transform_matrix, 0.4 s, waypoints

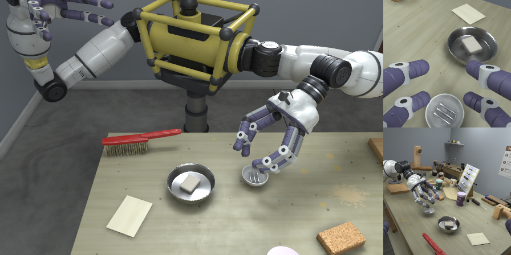R 556 -120 1344, 12 99 -7, 98 -12 13, 202, tips 29 -117 235, 29 116 235, -29 116 235, -29 -116 235. L 551 503 1042, 69 -36 -63, -46 -89 0, 58, tips 29 42 235, 29 -42 234, -29 -42 235, -29 41 235. Camera 1205 670 1706, -66 -38 -65, -50 87 0
right matrix: -0.123 0.985 0.125 0.556 0.085 -0.115 0.990 -0.120 0.989 0.132 -0.070 1.344; gripper: 0.202; thumb: 0.029 -0.117 0.235; index: 0.029 0.116 0.235; middle: -0.029 0.116 0.235; ring: -0.029 -0.116 0.235
left matrix: 0.554 -0.464 0.691 0.551 -0.292 -0.886 -0.361 0.503 0.780 -0.002 -0.626 1.042; gripper: 0.058; thumb: 0.029 0.042 0.235; index: 0.029 -0.042 0.234; middle: -0.029 -0.042 0.235; ring: -0.029 0.041 0.235

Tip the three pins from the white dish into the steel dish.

left matrix: 0.556 -0.463 0.690 0.543 -0.292 -0.886 -0.360 0.511 0.778 -0.001 -0.628 0.969; gripper: 0.102; thumb: 0.029 0.064 0.235; index: 0.029 -0.064 0.234; middle: -0.029 -0.064 0.235; ring: -0.029 0.064 0.235
